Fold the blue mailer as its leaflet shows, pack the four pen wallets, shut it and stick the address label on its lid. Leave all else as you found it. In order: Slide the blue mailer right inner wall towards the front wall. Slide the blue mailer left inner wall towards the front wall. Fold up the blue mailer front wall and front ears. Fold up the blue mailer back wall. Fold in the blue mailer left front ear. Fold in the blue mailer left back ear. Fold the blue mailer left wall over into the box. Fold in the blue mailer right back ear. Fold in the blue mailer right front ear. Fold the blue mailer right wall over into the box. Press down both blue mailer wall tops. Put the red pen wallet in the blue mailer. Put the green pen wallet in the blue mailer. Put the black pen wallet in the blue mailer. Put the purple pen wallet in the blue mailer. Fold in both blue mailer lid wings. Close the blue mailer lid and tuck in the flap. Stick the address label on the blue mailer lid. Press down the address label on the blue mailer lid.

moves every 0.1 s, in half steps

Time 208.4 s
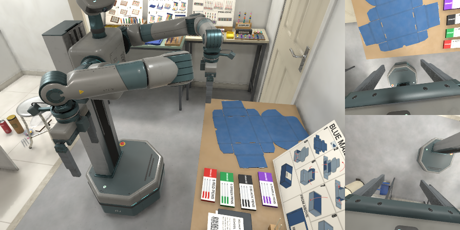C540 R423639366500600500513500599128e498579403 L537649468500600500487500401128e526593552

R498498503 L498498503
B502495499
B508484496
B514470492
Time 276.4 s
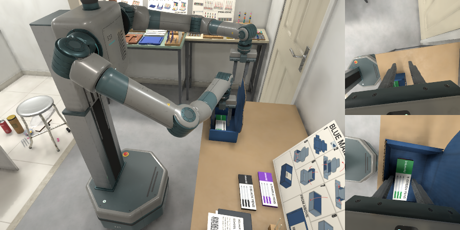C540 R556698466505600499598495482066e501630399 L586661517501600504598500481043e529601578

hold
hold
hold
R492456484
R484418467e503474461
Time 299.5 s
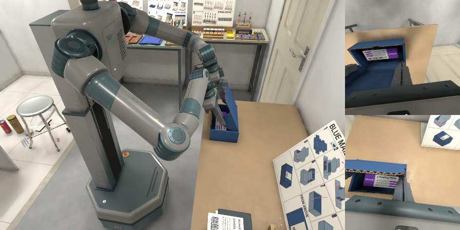C540 R553676443547588490477502403002e491628371 L561672490542591492514502599002e519625577

R489526502492500460500e488506489 L483530503492500460500
R489524502492500463500e510474490 L483528503492500463500
R492516501494500474500e516470494 L489518502494500474500
Re514476498
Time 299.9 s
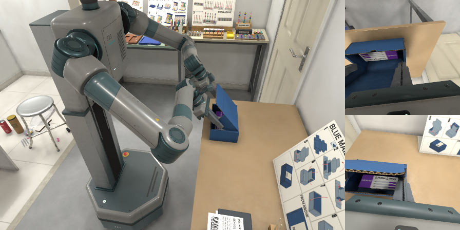C540 R552680443564575487477503403002e491627369 L559677490559580488514504599002e512632582

hold
hold
hold
R498498499
hold
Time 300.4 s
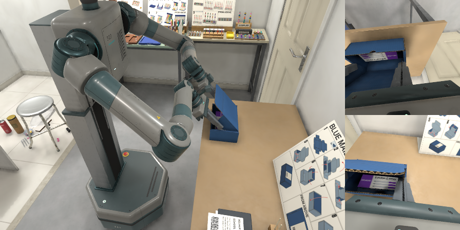C540 R551681443567573487477503403002e492626369 L559677490562578488515504599002e511632582

L497500500500500500516
hold
hold
L498496499
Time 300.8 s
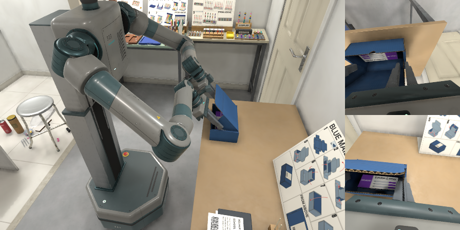C540 R551681443566574487477503403002e492626369 L559678490562578488515504599018e511632583

L486480502500502500500
L465450512502504501500
L461428531511512505500
L478428555524526512500
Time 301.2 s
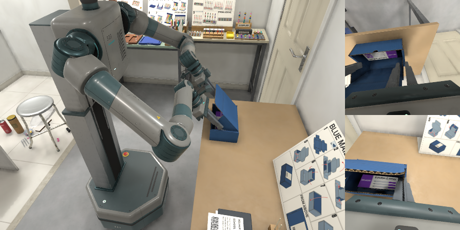C540 R551681443566574486477503403002e492626369 L554669493560579488519501598018e512630584

L505434562533540519500
L524436549539554525500
L535434523540562531500
L539430501540568531500
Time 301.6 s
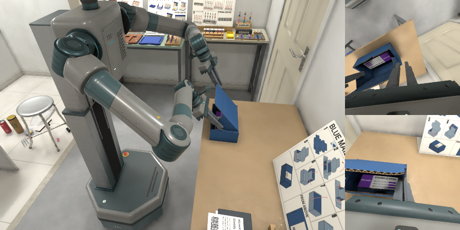C540 R551681443566574486477503403002e492626369 L558659501544589490550485585018e517613591

L536432484537570531500
L528440471534572529500
L518456454527576527504
L506474436523578523500
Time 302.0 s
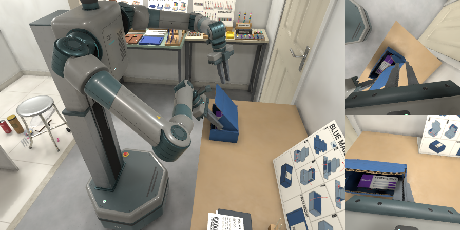C540 R551681443566574486477503403002e492626369 L563650495523597493584483552022e527599583

L498488423518580523510
L496494416517580522500
L496494416517580522510
L496494416517580522500
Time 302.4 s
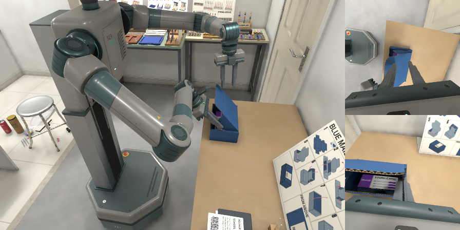C540 R551681443566574486477503403002e492626369 L563649483509600495599492512042e534595567

L479502426513566516510
L452520446507542510500
L444526468
L460518487
